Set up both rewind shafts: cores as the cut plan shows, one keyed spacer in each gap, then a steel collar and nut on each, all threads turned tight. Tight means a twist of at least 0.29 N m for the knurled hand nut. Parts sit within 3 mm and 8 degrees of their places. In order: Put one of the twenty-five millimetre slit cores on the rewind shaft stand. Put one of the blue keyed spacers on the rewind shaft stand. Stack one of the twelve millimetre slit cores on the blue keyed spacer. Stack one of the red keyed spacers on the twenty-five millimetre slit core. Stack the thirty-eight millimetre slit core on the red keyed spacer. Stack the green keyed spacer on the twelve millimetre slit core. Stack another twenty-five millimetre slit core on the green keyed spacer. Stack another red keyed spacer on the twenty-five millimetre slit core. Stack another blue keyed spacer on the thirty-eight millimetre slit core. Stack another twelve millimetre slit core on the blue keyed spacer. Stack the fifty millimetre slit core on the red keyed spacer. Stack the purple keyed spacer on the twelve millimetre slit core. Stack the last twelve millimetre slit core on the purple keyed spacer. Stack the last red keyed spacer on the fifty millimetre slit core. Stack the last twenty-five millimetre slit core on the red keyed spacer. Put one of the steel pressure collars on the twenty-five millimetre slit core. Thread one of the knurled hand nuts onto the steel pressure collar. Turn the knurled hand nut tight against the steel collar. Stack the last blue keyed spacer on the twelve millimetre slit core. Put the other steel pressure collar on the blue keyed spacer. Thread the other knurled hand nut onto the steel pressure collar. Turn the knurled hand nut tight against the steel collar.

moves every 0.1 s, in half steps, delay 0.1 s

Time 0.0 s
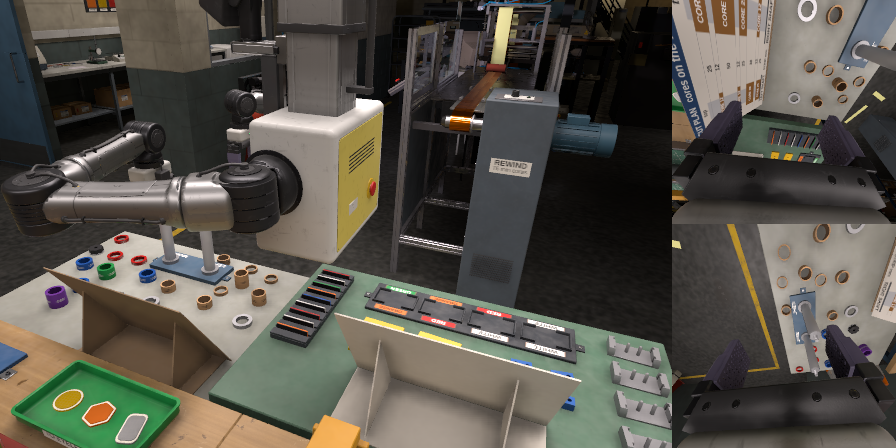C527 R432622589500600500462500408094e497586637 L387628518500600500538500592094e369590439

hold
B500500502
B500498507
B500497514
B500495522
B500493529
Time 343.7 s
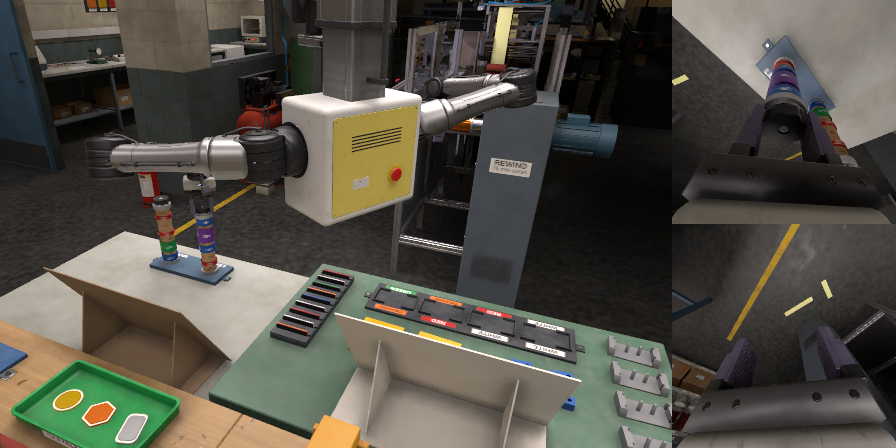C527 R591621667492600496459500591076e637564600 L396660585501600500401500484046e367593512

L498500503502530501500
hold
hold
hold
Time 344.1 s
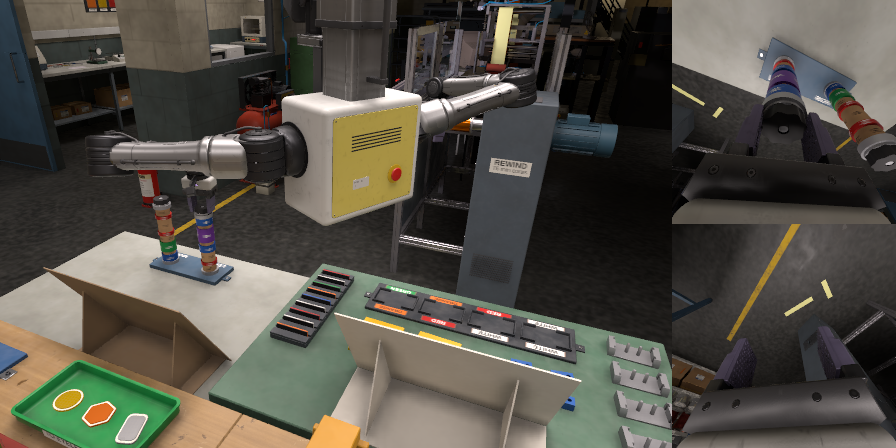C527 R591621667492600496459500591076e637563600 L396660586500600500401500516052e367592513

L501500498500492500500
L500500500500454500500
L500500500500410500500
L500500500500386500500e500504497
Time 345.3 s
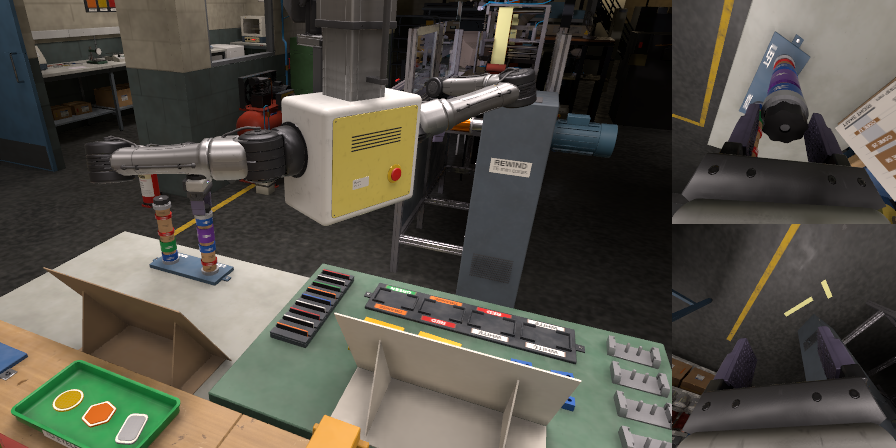C527 R591621667492600496459500591076e637564600 L396660586500600500506500400057e367596511

L500500500500380500500
L500500500500380500500
L500500500500380500500
L500500500500380500500
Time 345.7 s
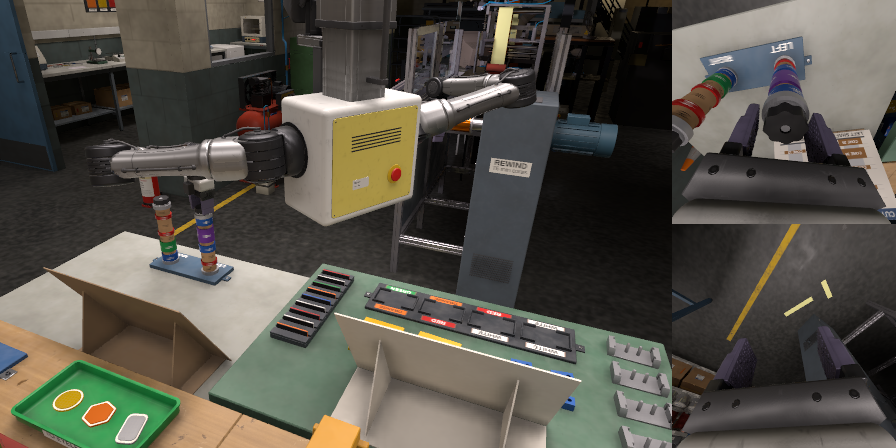C527 R591621667492600496459500591076e637564600 L395660586500600500579500438057e367597511

L500500500500380500500e502506501
L500500500500380500500
L500500500500382500500
L500502500500382500500
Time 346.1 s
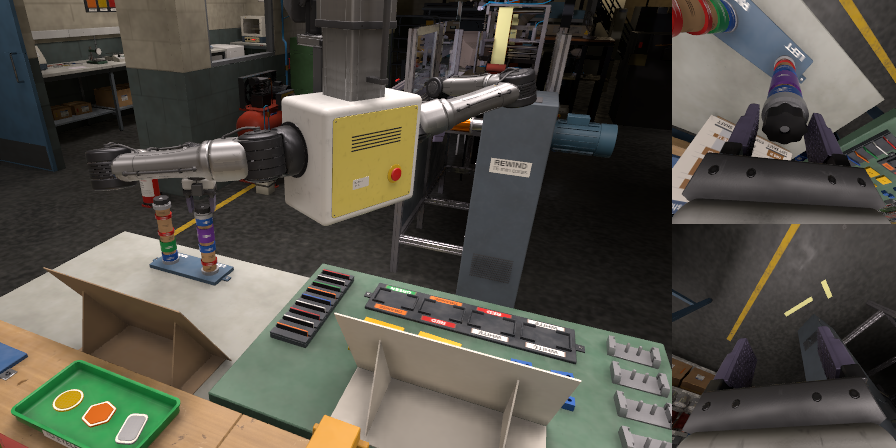C527 R591621667492600496459500591076e637563600 L396660586500600500598500518057e367599511

L500500500500380500500e501508498
L500500500500380500500
L500500500500380500500
L500500500500380500500
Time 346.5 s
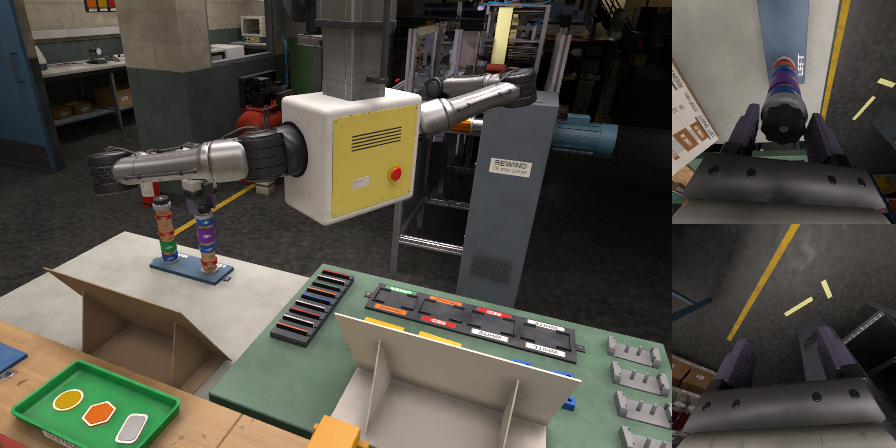C527 R591621667492600496459500591076e637563600 L395660586500600500552500586057e367602510

L500500500500380500500e501508498
L500500500502382501500
L500500500502388501477
L501500498500428500500
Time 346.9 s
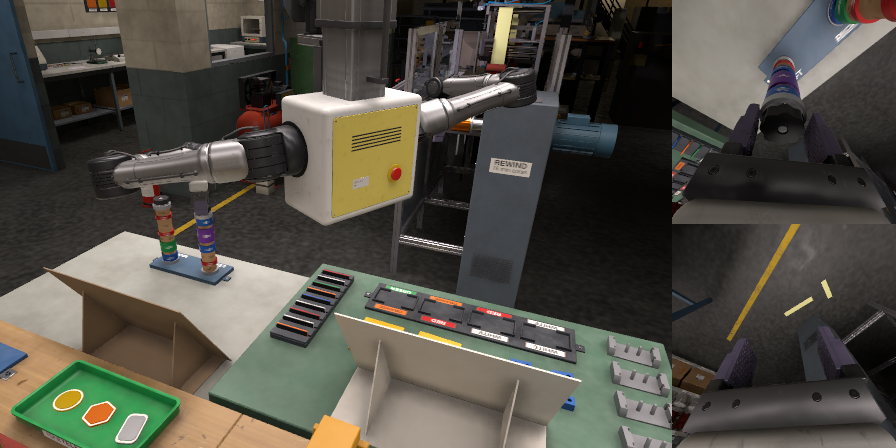C527 R591621667492600496459500591076e637563600 L395660586500600500470500595057e368604510

L500500500500470500500
hold
hold
hold
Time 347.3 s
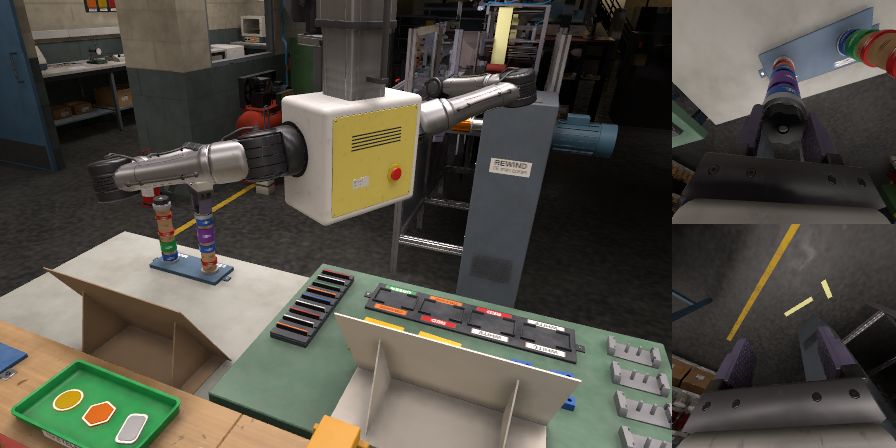C527 R591621667492600496459500591076e637563600 L396660585500600500441500581046e368606509

hold
hold
L499500502500548500500e498488503
L499500502500596500500
L499500502500622500500
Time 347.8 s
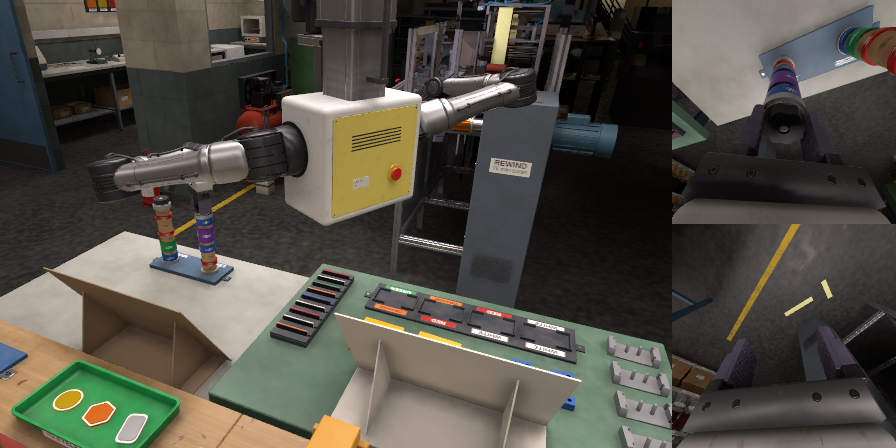C527 R591622667492600496459500591076e637563600 L396660585500600500450500587046e368605509

L499500502500622500500
L499500502500622500500e498486503
L499500502500622500500
L499500502500622500500
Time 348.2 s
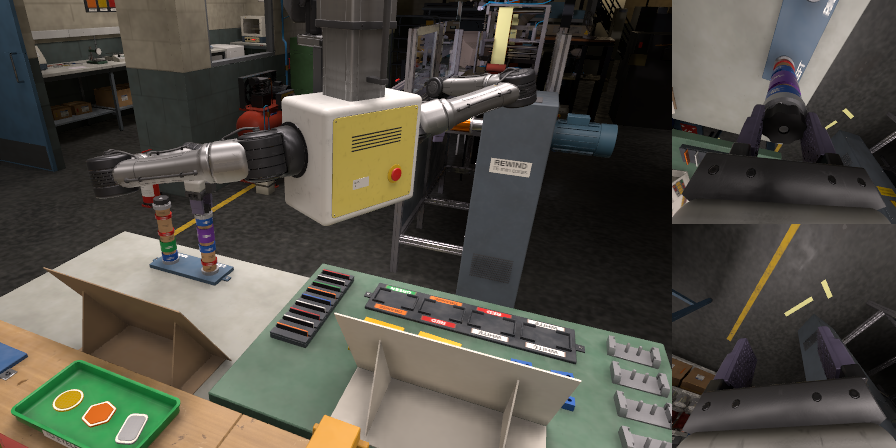C527 R591621667492600496459500591076e637564600 L396660586500600500532500595046e368603510

L499500502500620500500
L499500502500620500500e499488504
L497500500500622500500
L497500500500622500500
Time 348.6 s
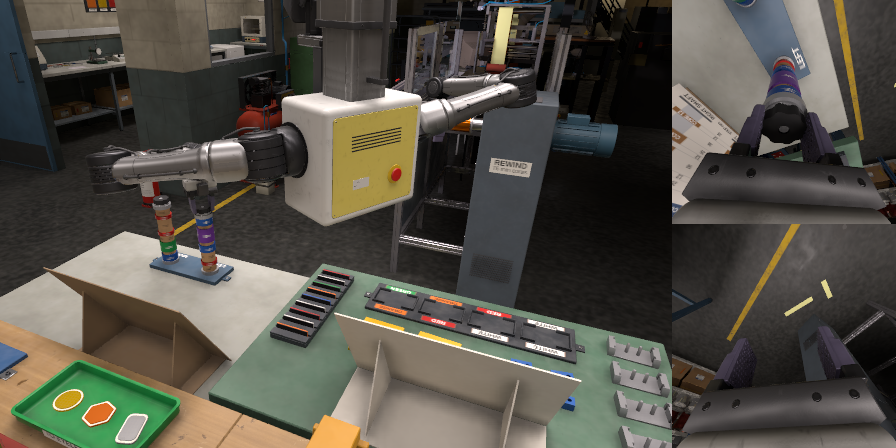C527 R591621667492600496459500591076e637564600 L396660586500600500593500538046e367601510

L497500500500622500500e499488504
L497500500500622500500
L497500500500620500500
L497500500500620500500e499486504
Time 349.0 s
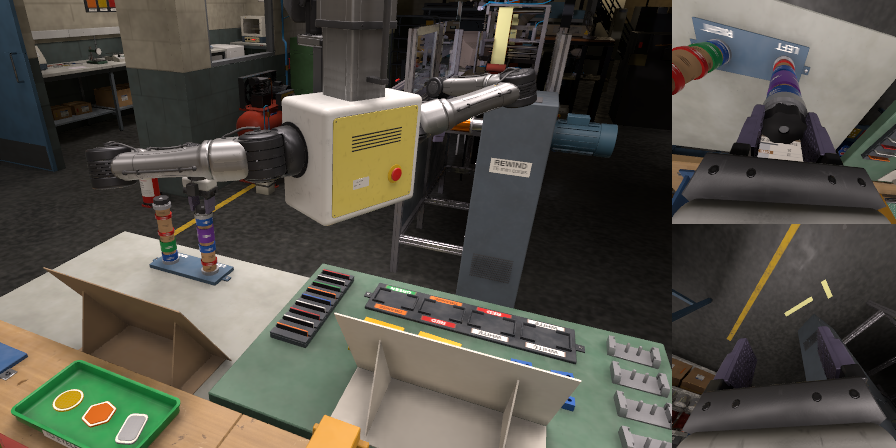C527 R591621667492600496459500591076e637564600 L396661586500600500589500454046e367598511

L497500500500616500500
L497500500500586500500
L496500502500554500500
L496500502500536500500
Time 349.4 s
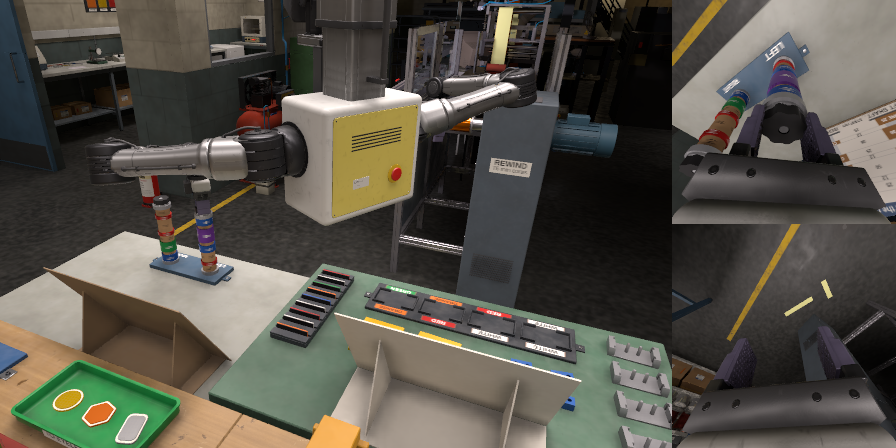C527 R591621667492600496459500591076e637563600 L396661586501600500532500405046e367596511

L496500502500532500500
L496500502500532500500
L496500502500532500500
L496500502500526500500
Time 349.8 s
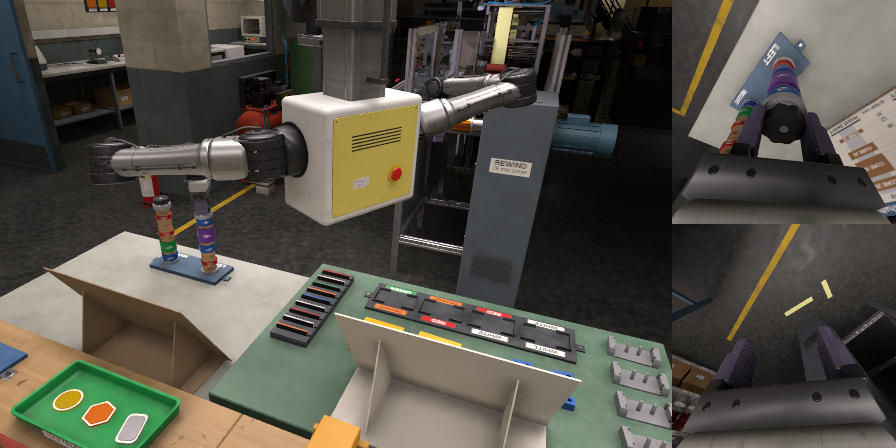C527 R591621667492600496459500591076e637563600 L396661586501600500510500400046e367596511

L496500502500518500500
L499500502500500500500
hold
hold
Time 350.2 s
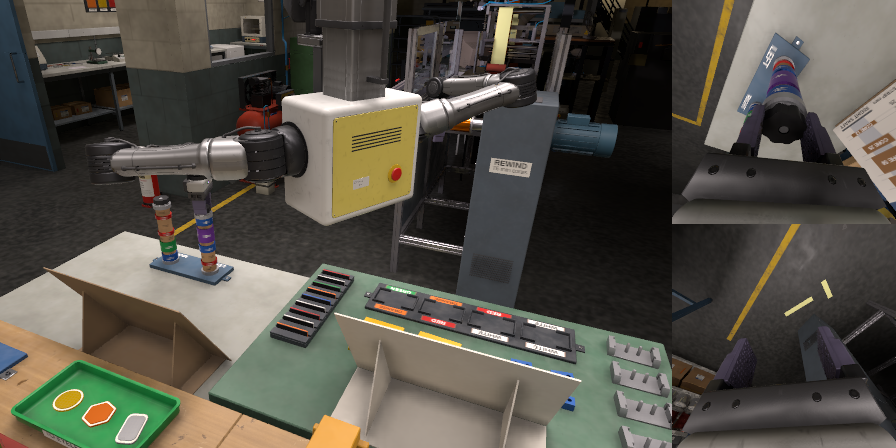C527 R591621667492600496459500591076e637563600 L396661586501600500498500400046e367596511

hold
hold
L500500500500500500500
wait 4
L500500500500500500520
hold
hold
hold
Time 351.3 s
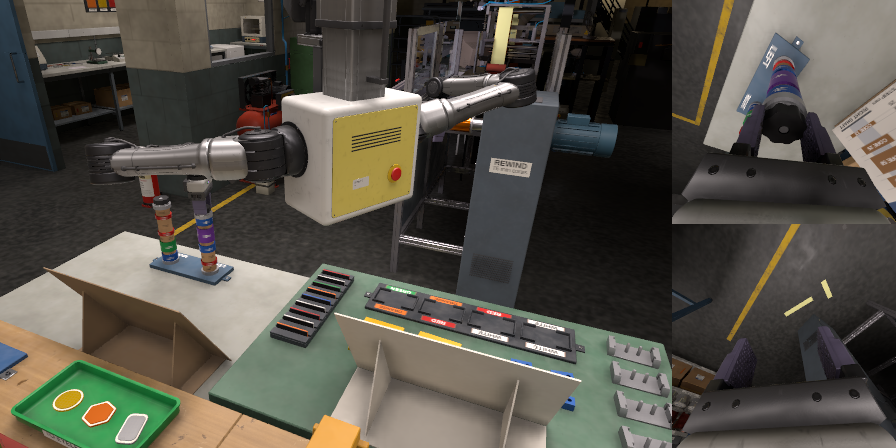C527 R591621667492600496459500591076e637563600 L396661586501600500499500400046e367596511

hold
hold
hold
hold
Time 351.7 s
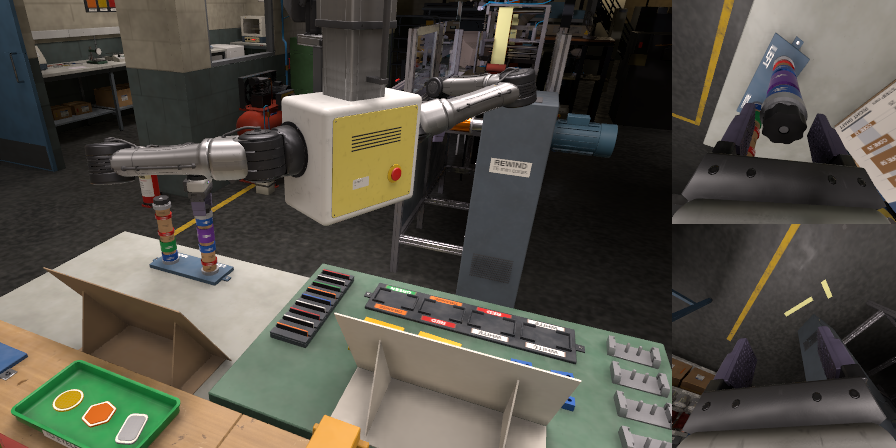C527 R591621667492600496459500591076e637563600 L396661586501600500499500400066e367596511

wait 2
L499470502500496500500
L497442498
L481426481
L465432460
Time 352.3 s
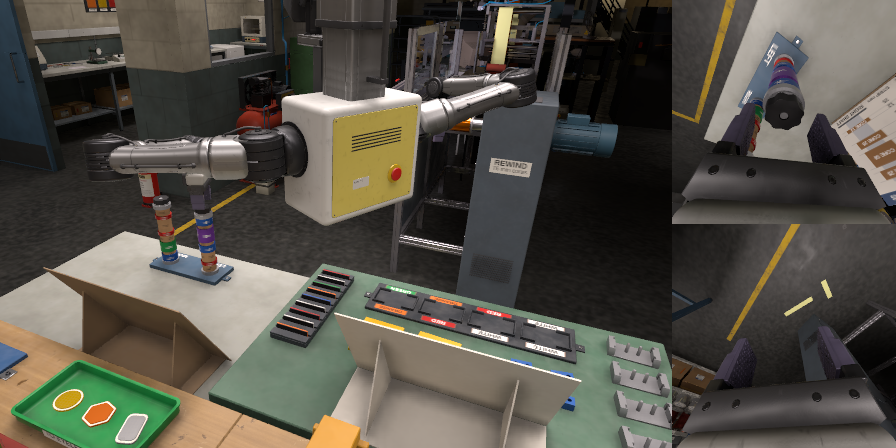C527 R591621667492600496459500591076e637563600 L396653585501600500501500400066e367594511

L446454438
L434476425
L428490418
L430490417e506486403
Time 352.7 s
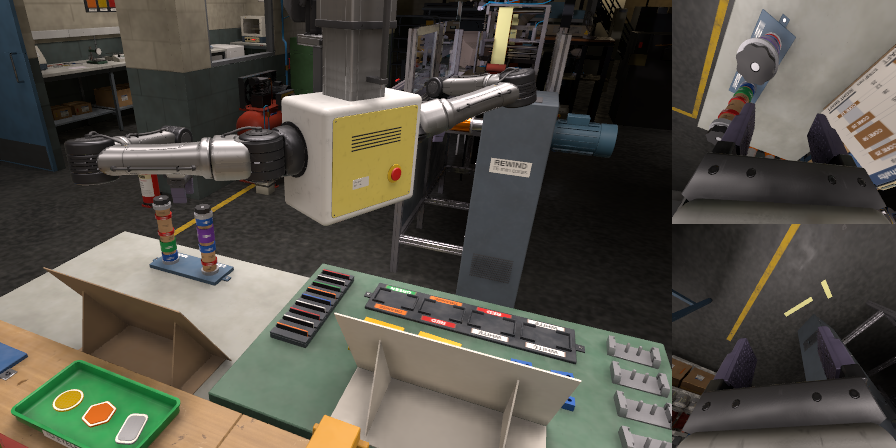C527 R591621667492600496459500591076e637563600 L384645572501600500501500400066e365589496

L430490417
L428488418
L428490418
L428490418
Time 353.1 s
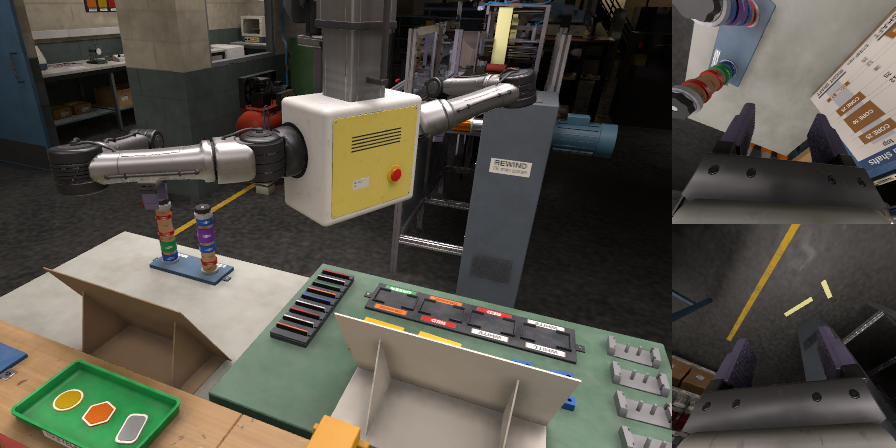C527 R591621667492600496459500591076e637564600 L370642555501600500500500400066e368587476

L430494419
L434496425
L446498438
L461500455
